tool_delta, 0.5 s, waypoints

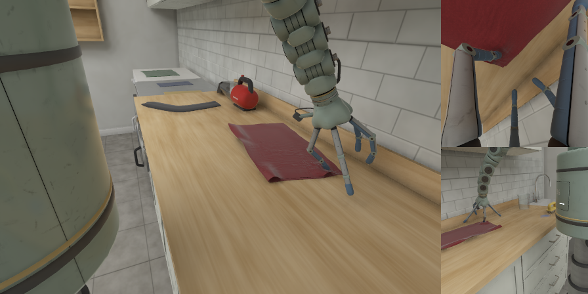R 363 320 549, 51 86 0, 86 -51 -6, 92, tips 0 -55 191, 138 -45 166, 30 42 192, -30 41 192, -135 -44 168. Camera 1261, 1 47 88, 100 -3 0

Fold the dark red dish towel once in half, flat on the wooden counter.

R488473449499500500499t500503501i500500500m500500500r500500500l496498496
